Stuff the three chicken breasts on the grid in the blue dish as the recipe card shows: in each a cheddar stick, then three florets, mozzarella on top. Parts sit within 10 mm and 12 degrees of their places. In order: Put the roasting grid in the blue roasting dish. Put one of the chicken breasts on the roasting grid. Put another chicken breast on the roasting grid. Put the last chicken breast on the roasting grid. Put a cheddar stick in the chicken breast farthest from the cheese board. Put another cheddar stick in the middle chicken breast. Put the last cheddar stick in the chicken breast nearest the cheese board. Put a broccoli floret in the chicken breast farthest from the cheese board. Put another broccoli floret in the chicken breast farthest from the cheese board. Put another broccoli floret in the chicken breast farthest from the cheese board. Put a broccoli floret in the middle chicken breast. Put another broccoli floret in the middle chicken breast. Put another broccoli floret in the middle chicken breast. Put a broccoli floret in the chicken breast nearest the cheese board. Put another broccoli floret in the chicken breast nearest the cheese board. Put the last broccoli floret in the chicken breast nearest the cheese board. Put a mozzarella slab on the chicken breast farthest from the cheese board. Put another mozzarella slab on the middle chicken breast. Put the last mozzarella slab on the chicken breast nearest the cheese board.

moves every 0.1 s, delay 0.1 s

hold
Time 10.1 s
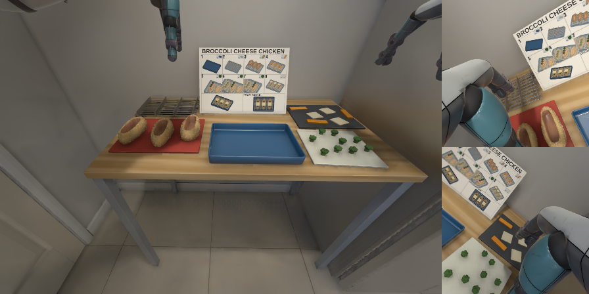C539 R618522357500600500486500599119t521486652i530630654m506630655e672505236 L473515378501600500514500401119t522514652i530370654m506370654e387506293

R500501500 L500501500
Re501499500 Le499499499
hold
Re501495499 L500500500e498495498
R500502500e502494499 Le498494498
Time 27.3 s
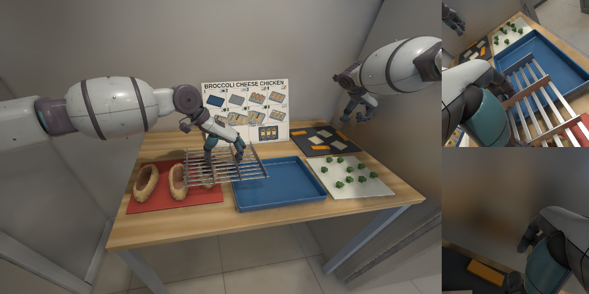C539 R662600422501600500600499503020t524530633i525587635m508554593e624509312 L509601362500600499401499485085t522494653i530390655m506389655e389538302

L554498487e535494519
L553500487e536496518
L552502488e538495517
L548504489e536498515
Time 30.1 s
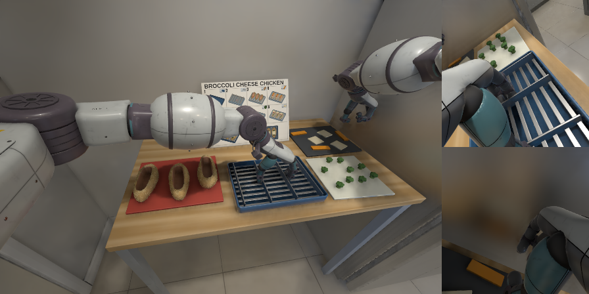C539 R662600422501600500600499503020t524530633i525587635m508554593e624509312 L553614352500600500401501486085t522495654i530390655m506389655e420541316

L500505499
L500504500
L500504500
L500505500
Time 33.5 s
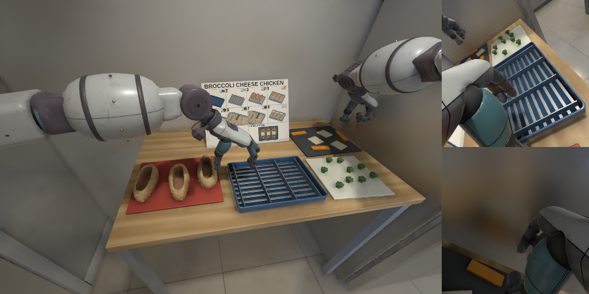C539 R662600422501600500600499503020t524530633i525587635m508554593e624509312 L513597352501600501402501482097t521501654i530383655m506383655e388534302

L448500500499499500500e466503473
L448501500499499500500e466504471
L448502500499498500500e469504471
L449501500e470503470
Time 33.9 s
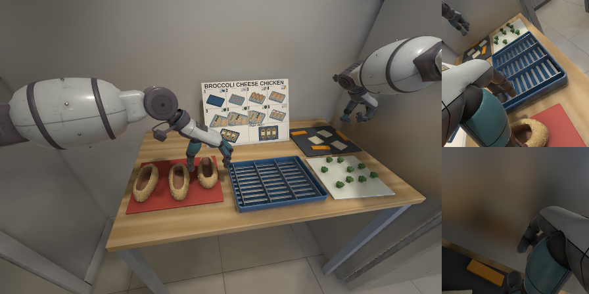C539 R662600422501600500600499503020t524530633i525587635m508554593e624509312 L491597352501600501402501480097t521501654i530383655m506383655e373536290

L451500500500498501500
L456502500
L464501500499499501500
L474503500
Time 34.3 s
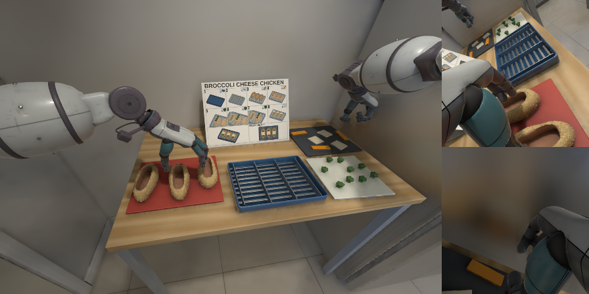C539 R662599422501600500600499503020t524530633i525587635m508554593e624509312 L471597352501600501403501478097t521501654i530383655m506383655e361538277

L484502500e493499491
L493501500e497497496
hold
hold
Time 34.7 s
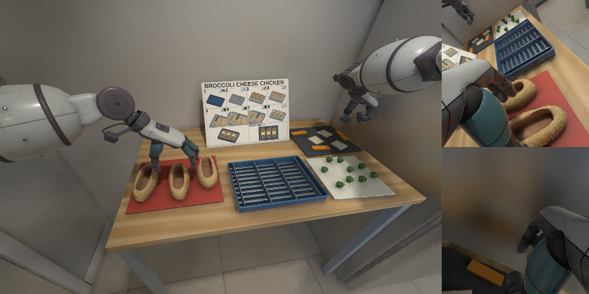C539 R662599422501600500600499503020t524530633i525587635m508554593e624509312 L465598352501600500403501477097t521501654i530383655m506383655e357538273

hold
L500503500t500498500i500503500m500503500
L500506499t500495500i500507500m500506500
L500509499t500492500i500510500m500509500
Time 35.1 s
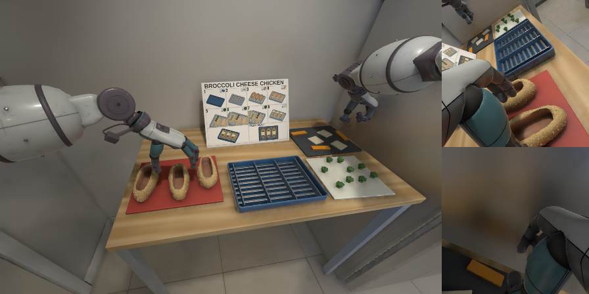C539 R662600422501600500600499503020t524530633i525587635m508554593e624509312 L465599352500600500403500477095t521500654i530385655m506385655e357538273

L501510499500501500500t500490500i500505500m500510500
L501512498t500497500i500505500m500505500
L501513498500501500500t500497500i500504500m500504500
L500513499500501500500t500498500
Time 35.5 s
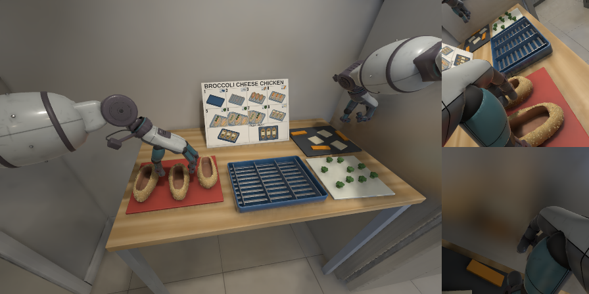C539 R662600422501600500600499503020t524530633i525587635m508554593e624509312 L466603351500600500402500478077t521491654i530393655m506394655e357540273

L500513500
L500512500i500502500m500501500e501502501
L500511500t500491500i500507500m500504500
L500509500t500499500i500499500m499500500
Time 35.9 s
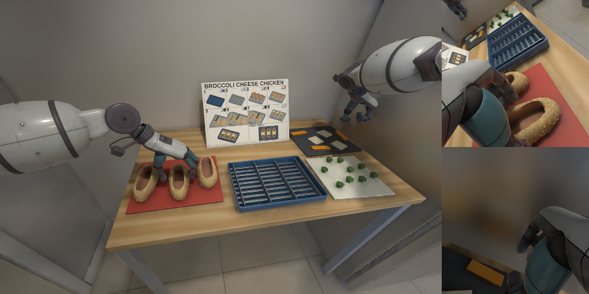C539 R662600422501600500600499503020t524530633i525587635m508554593e624509312 L466609351500600500402500479073t521489654i530397655m506396655e358543273

L500508499i500498500m500499500
L500506500
L500504500
hold
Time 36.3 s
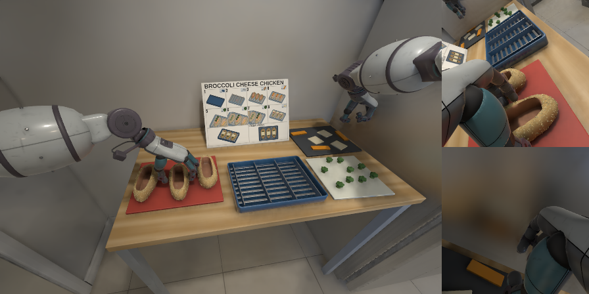C539 R662600422501600500600499503020t524530633i525587635m508554593e624509312 L466612351500600500402500479071t521488654i530396655m506396655e358544273

hold
L500500500
hold
L500500500500501500500t500499500i500502500m500502500
Lt500496500i500505500m500505500
L500500500500501500500t500492500i500509500m500509500
Lt500490500i500505500m500500499
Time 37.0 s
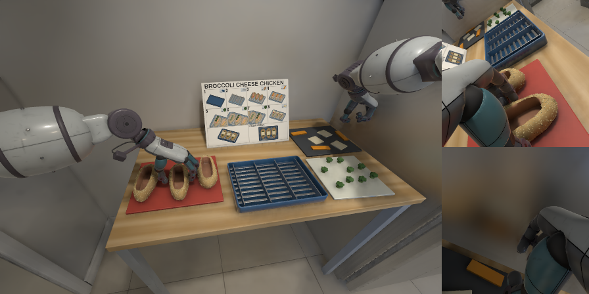C539 R662600422501600500600499503020t524530633i525587635m508554593e624509312 L466612351500600500402500480069t521487654i530398655m506397655e358545273

Lt500501500i500501500m500498500
L500499500t501488499i500508499m500505499
L500499500t502474495i500518497m500512498
Lt503461491i500526495m500515497
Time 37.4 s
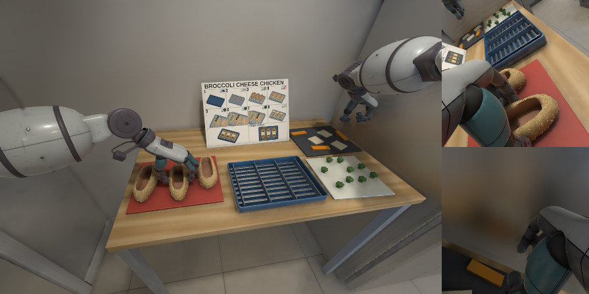C539 R662600422501600500600499503020t524530633i525587635m508554593e624509312 L466612351500600500402500481064t521484654i530401655m506398655e358545274

L500499500
Lt503461491i499527495m500516497
L500497500t503462490i499527494
L500491500
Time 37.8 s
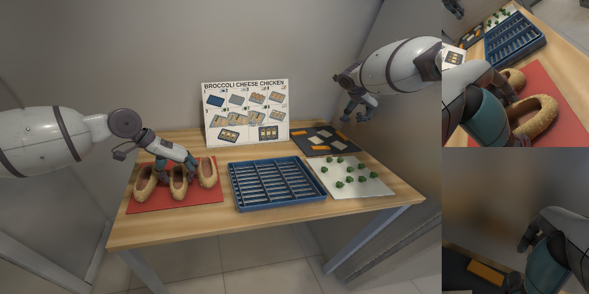C539 R662600422501600500600499503020t524530633i525587635m508554593e624509312 L466612351500600500402500481056t522481653i530405654m506403654e358545273

L500483500t503464491i500524495
L500473500t502467493i500522496m501512497e499487499
L503466500t502471494i500519496m501511497e500482501
L518469500t501474495i499517497m500510498e507484510
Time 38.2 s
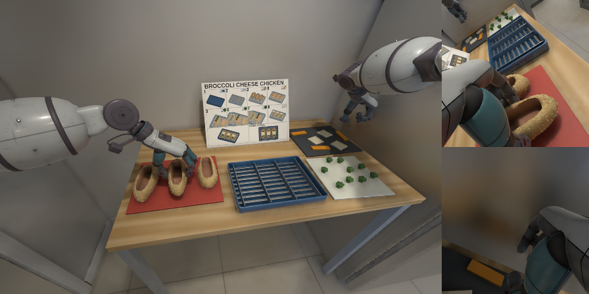C539 R662600422501600500600499503020t524530633i525587635m508554593e624509312 L466604351500600500402500481056t522481653i530405655m506403655e358542273

L535479499500501500500t501477496i499515497m500509498e517489521
L547488500t501479497i499514498e524491528
L551496500500501501500t501479497m500508498e528494531
L553501498500501500500t501475496i500515497m500509498e530497531
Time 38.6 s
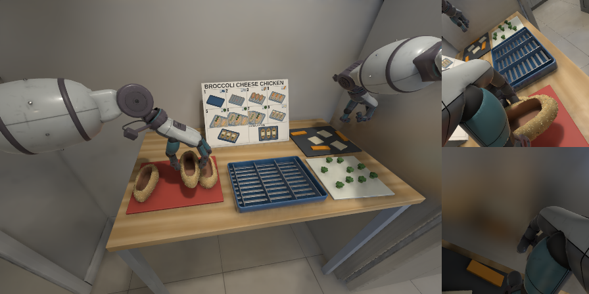C539 R662600422501600500600499503020t524530633i525587635m508554593e624509312 L481596351500600500402500482058t521482653i530405655m506403655e363536280

L553500499t502471495i500518497m500510498e531497530
L552500499501501499500t502469493i500519496m501511497e531496528
L551501498501502500500t502467493i500521496m501513497e534497528
L552499499e536495527
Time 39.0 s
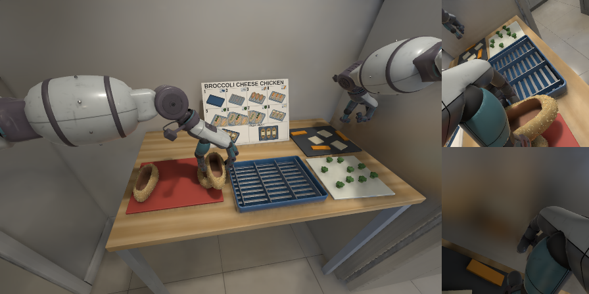C539 R662600422501600500600499503020t524530633i525587635m508554593e624509312 L503597350500600500401500483057t521482653i530405655m506403655e377535293

L551501499500501500500e537497526
L547501499500501499500t502469494i499520496e536496523
L541501499
L531500499501501499500t502470494i499519496m500512497
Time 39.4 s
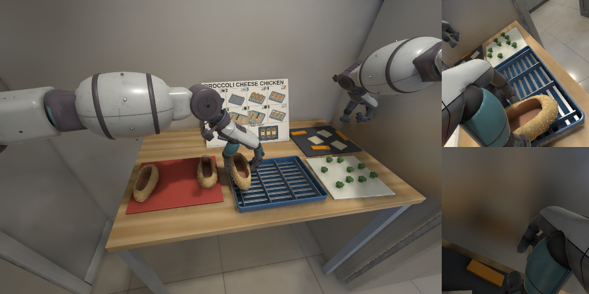C539 R662600422501600500600499503020t524530633i525587635m508554593e623509312 L524597350500600499401499485057t521482653i530406655m506403655e392533304

L521500499
L510499500t502471495i499518497m500511498
hold
hold
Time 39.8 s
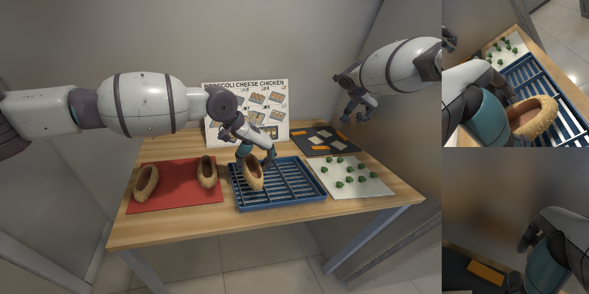C539 R662600422501600500600499503020t524530633i525587635m508554593e624509312 L532597350500600500401500486057t521482653i530406655m506403655e400533309

Lt502472495
L500500500t502473495i500517497
L500505500
L499512500t501474496m500510498
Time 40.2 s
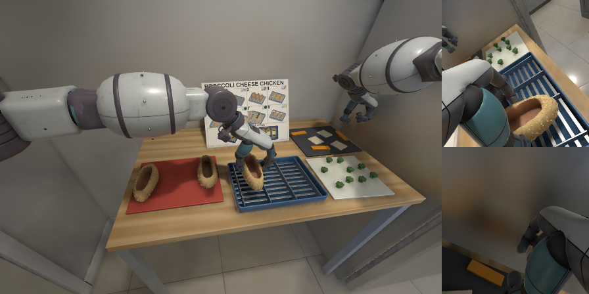C539 R662600422501600500600499503020t524530633i525587635m508554593e624509312 L532598350500600500401500486057t521482653i530406655m506403655e400534308

L498517500500501500500e499507500
L499519500
L500518500
L500517499t502473495
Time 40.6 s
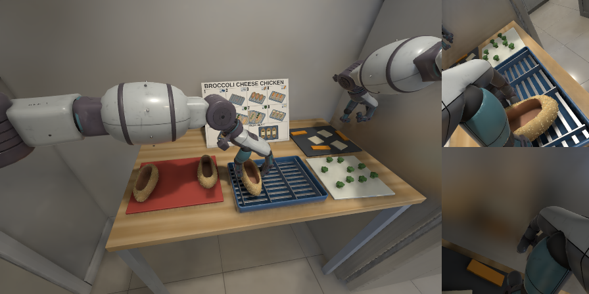C539 R662599422501600500600499503020t524530633i525587635m508554593e624509312 L531605349500600500401500487057t521482654i530406655m506403655e400536308

L500514500
L500509500
L500504500
hold
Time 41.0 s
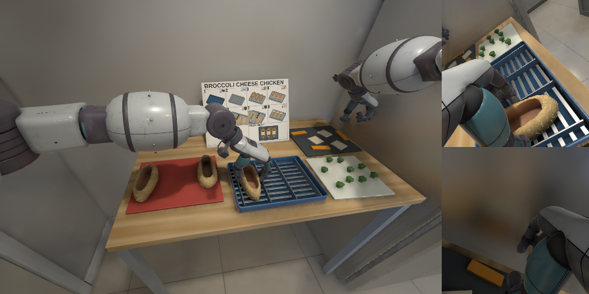C539 R662599422501600500600499503020t524530633i525587635m508554593e624509312 L531610350500600500401500487057t521482654i530406655m506403655e401540309

Lt502472495
hold
Lt501479497i500513498m500508498
Lt500493499i500504499m500503499
Lt500501500i500499500m500499500
hold
